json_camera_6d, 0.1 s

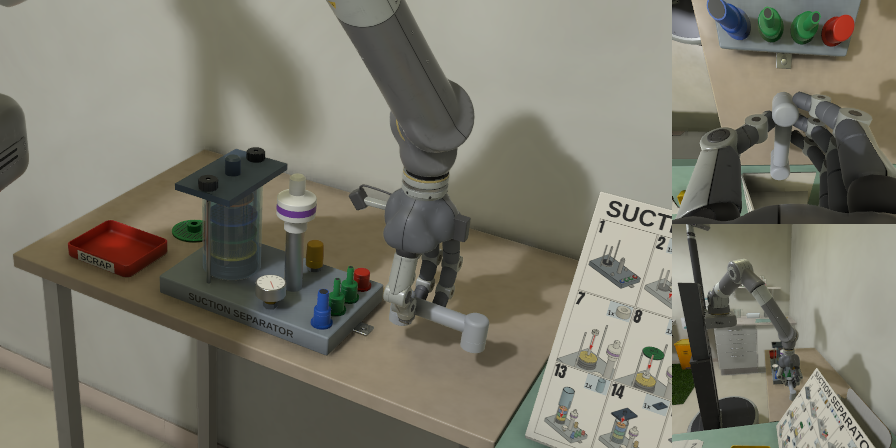R 107 106 1316, -4 86 51, 48 -43 76, 17, tips 0 -21 175, 30 19 177, 0 20 178, -30 19 178. Base. Camera 782, 6 -88 -47
{"arm": {"position": [0.107, 0.106, 1.316], "rotation": [-0.874, -0.279, 0.397, 0.484, -0.434, 0.760], "gripper": 0.017, "thumb": [0.000, -0.021, 0.175], "index": [0.030, 0.019, 0.177], "middle": [0.000, 0.020, 0.178], "ring": [-0.030, 0.019, 0.178]}, "base": [0.000, 0.000, 0.000]}

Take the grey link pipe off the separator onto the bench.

{"arm": {"position": [0.107, 0.129, 1.329], "rotation": [-0.875, -0.272, 0.401, 0.484, -0.439, 0.757], "gripper": 0.003, "thumb": [0.000, 0.001, 0.166], "index": [0.030, 0.007, 0.173], "middle": [0.000, 0.007, 0.174], "ring": [-0.030, 0.007, 0.173]}, "base": [0.000, 0.000, 0.000]}
